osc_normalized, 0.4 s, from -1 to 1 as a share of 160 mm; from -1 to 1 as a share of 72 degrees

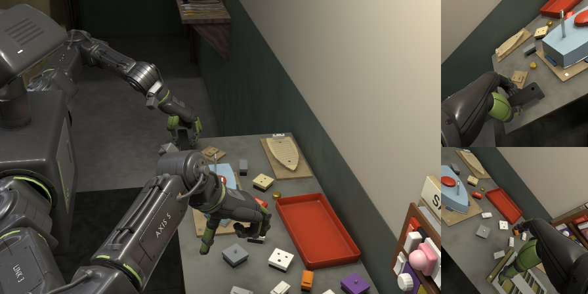R 415 -225 156, 1 -1 -100, 94 34 0, 96, tips 15 -12 123, 23 106 124, 6 106 125, -10 40 66, -21 39 60. L 374 289 46, -1 -2 -100, -100 0 1, 22, tips 15 -28 124, 24 -66 125, 6 -66 125, -11 -43 56, -22 -42 51. Base. Camera 271 -856 782, 15 82 -55, 99 -16 3

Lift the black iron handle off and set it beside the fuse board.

[0.000, 0.000, 0.000, 0.000, 0.000, 0.000, -1.00, 0.000, 0.000, 0.000, 0.000, 0.000, 0.000, 0.000, 0.000, 0.000, 0.000, 0.000, 0.000, 0.000, 0.000, 0.000, 0.001, 0.001, 0.015, 0.000, 0.000, 0.000, 0.38, -0.014, 0.159, 0.044, 0.007, -0.090, 0.019, 0.004, -0.084, 0.024, 0.000, 0.000, 0.000, 0.000, 0.000, 0.000, 0.000, 0.000, 0.000]
